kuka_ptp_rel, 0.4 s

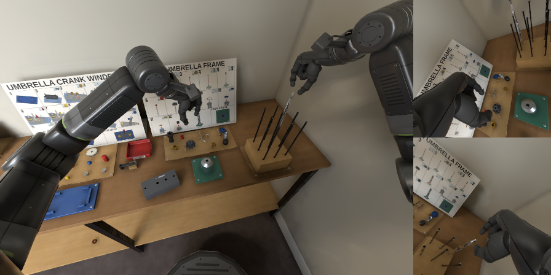R joints 72 42 -32 94 57 -93 16, 579 -270 312, 7 2 -100, 96 25 7, 14, tips 15 26 124, 15 67 125, 7 44 74, -10 40 66, -21 39 60. L joints 73 28 -53 103 57 -87 28, 523 59 233, 0 0 -100, -84 55 0, 23, tips 15 -20 124, 15 -72 125, 6 -43 74, -10 -40 66, -21 -39 60. Torso joints 255. Base. Head 1 44. Camera 112 1 592, 67 1 -75, 2 -100 0

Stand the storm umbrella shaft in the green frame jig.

R: PTP_REL {A1 -0.29, A2 -0.18, A3 -0.12, A4 -0.17, A5 -0.37, A6 0.51, A7 -0.08}
R: GRIP(1.5)
R: SET_thumb({thumb_x 1.1, thumb_y 13.8, thumb_z -3.6})
R: SET_index({index_x 1.9, index_y -14.2, index_z -3.5})
R: SET_middle({middle_x -0.2, middle_y 0.3, middle_z -2.1})
R: SET_ring({ring_x 0.3, ring_y 0.1, ring_z -2.1})
R: SET_little({little_x -0.5, little_y 1.0, little_z -1.1})
L: PTP_REL {A1 -2.17, A2 6.66, A3 4.10, A4 -5.82, A5 13.62, A6 4.50, A7 -25.26}
L: GRIP(7.1)
L: SET_thumb({thumb_x 0.6, thumb_y -6.9, thumb_z -1.2})
L: SET_index({index_x 0.6, index_y 6.5, index_z -1.5})
L: SET_middle({middle_x 0.0, middle_y -0.9, middle_z -1.2})
L: SET_ring({ring_x 0.2, ring_y 0.4, ring_z -1.3})
L: SET_little({little_x -0.4, little_y -0.3, little_z -1.2})
